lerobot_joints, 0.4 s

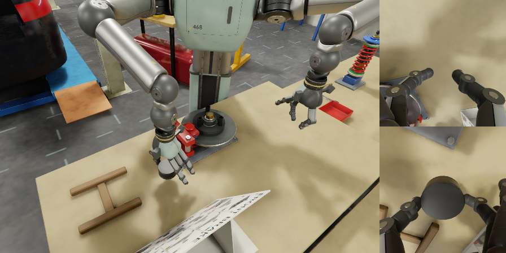R joints 95 17 -118 84 -65 7 89, 560 -97 81, -1 -1 -100, 36 93 -1, 60, tips 0 -40 145, 23 87 141, 0 37 146, -23 86 142. L joints 129 69 -133 133 -77 5 -7, 376 344 193, 0 1 -100, 92 40 0, 28, tips 0 24 145, 23 -102 129, 0 -22 147, -23 -102 129. Torso joints 798. Base. Camera 1030 42 707, -74 -10 -67, -14 99 1
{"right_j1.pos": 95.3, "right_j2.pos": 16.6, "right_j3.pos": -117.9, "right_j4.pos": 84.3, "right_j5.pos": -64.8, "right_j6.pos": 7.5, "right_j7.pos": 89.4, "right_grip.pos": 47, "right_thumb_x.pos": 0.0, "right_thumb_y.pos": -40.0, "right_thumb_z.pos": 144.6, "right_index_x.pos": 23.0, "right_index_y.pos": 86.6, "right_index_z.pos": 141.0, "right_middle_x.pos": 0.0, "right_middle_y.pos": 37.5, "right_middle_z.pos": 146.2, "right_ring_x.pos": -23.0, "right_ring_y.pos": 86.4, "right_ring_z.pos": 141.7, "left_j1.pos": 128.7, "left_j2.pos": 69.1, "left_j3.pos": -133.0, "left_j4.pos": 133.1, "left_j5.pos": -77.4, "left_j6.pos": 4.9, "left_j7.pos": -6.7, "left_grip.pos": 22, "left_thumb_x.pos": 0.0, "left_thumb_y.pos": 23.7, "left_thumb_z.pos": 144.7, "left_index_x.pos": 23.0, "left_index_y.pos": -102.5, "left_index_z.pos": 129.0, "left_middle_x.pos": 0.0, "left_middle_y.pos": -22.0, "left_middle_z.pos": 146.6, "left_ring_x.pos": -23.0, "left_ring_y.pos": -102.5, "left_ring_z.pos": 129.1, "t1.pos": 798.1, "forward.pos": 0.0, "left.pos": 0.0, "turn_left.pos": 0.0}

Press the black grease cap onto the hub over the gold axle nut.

{"right_j1.pos": 104.4, "right_j2.pos": 18.4, "right_j3.pos": -114.4, "right_j4.pos": 99.5, "right_j5.pos": -68.7, "right_j6.pos": 10.1, "right_j7.pos": 83.1, "right_grip.pos": 36, "right_thumb_x.pos": 0.0, "right_thumb_y.pos": -7.8, "right_thumb_z.pos": 135.9, "right_index_x.pos": 23.0, "right_index_y.pos": 81.6, "right_index_z.pos": 144.0, "right_middle_x.pos": 0.0, "right_middle_y.pos": -8.5, "right_middle_z.pos": 128.4, "right_ring_x.pos": -23.0, "right_ring_y.pos": 89.2, "right_ring_z.pos": 139.8, "left_j1.pos": 129.2, "left_j2.pos": 69.0, "left_j3.pos": -133.5, "left_j4.pos": 133.1, "left_j5.pos": -77.2, "left_j6.pos": 5.0, "left_j7.pos": -6.7, "left_grip.pos": 22, "left_thumb_x.pos": 0.0, "left_thumb_y.pos": 23.5, "left_thumb_z.pos": 145.4, "left_index_x.pos": 23.0, "left_index_y.pos": -102.1, "left_index_z.pos": 129.4, "left_middle_x.pos": 0.0, "left_middle_y.pos": -21.5, "left_middle_z.pos": 146.8, "left_ring_x.pos": -23.0, "left_ring_y.pos": -102.6, "left_ring_z.pos": 129.0, "t1.pos": 797.7, "forward.pos": 0.0, "left.pos": 0.1, "turn_left.pos": 0.0}
